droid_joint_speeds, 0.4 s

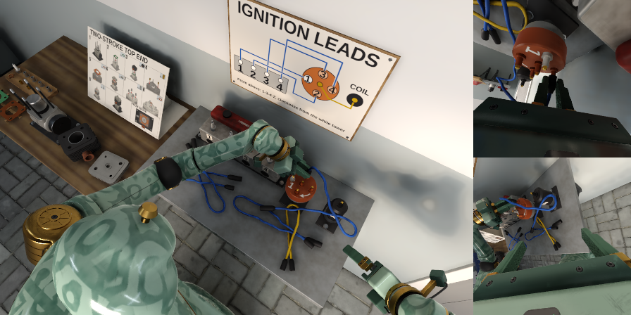R joints 6 70 23 125 -112 94 12, 433 -337 210, 42 48 -77, -4 -84 -55, 110. L joints 69 0 -46 67 -143 80 133, 629 -98 133, 26 -66 -70, 93 37 0, 16. Torso joints 269. Base. Camera 160 -168 948, 41 29 -86, 56 -83 -1

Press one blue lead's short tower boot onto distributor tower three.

[0.00, 0.00, -0.01, -0.01, 0.00, -0.01, 0.00, 0.00, -0.05, 0.01, -0.05, -0.03, 0.05, -0.11, 0.00, 1.00, 0.001, 0.000, 0.000, 0.000]
